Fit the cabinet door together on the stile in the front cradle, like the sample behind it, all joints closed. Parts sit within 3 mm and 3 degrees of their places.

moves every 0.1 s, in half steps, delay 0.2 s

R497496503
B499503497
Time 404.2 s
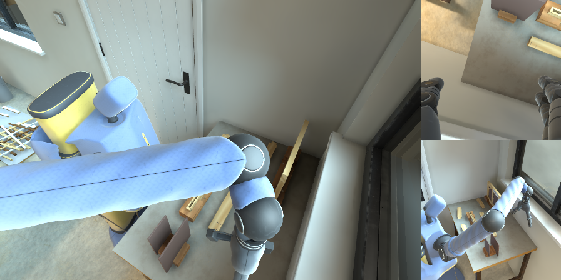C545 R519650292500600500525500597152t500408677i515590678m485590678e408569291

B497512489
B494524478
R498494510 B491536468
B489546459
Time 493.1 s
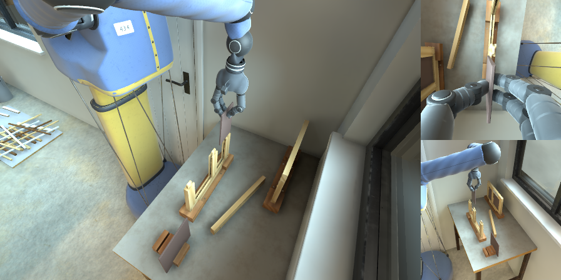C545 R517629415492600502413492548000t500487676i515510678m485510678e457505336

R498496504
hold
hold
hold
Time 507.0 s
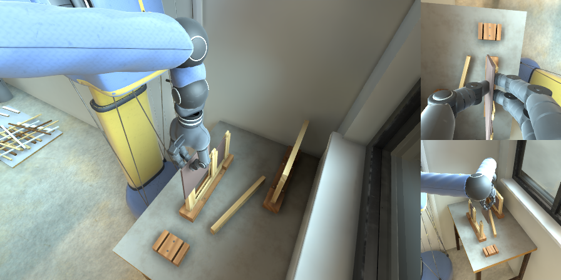C545 R486628357493600503414493551000t500488676i515511678m485511678e396517308

R528506561e555452531
R514532533e532502509
R502530511503500500500e513522496
R500512503e500516494
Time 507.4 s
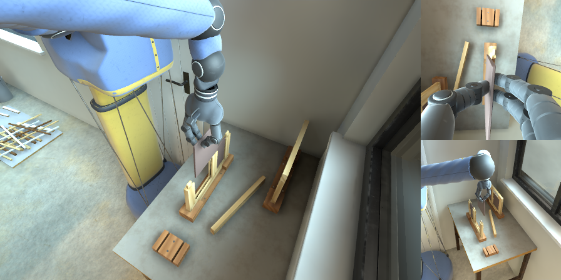C545 R493625373492600504414491551000t500488676i515511678m485511678e413502316

Re495504497
hold
hold
hold
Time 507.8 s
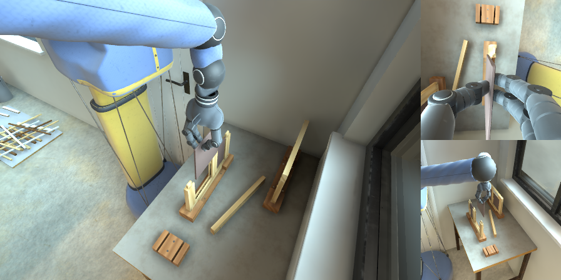C545 R493628373492600505414491551000t500488676i515511678m485511678e415505316

hold
hold
R500498503
hold
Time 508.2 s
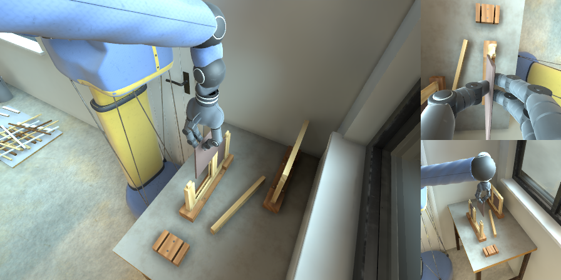C545 R494628374492600505414491551000t500488676i515511678m485511678e415504316

hold
hold
R491500508
R482504513
R475512520501500499500
